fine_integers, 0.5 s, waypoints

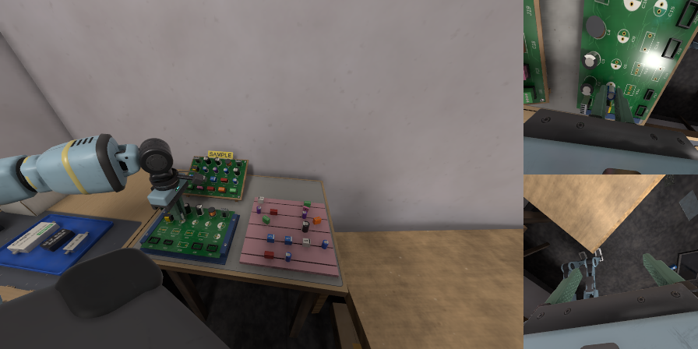R 341 -363 218, 0 0 -100, 0 -100 0, 110. L 374 462 49, 0 0 -100, -91 -41 0, 14. Base. Head 32 36. Camera 196 47 472, 69 43 -59, 53 -85 0
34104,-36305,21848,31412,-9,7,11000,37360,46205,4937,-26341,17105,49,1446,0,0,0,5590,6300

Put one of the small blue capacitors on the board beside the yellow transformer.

34100,-36313,21842,31412,-9,7,11000,37325,46320,4518,-26347,17089,42,776,-18,-11,2,5569,6303
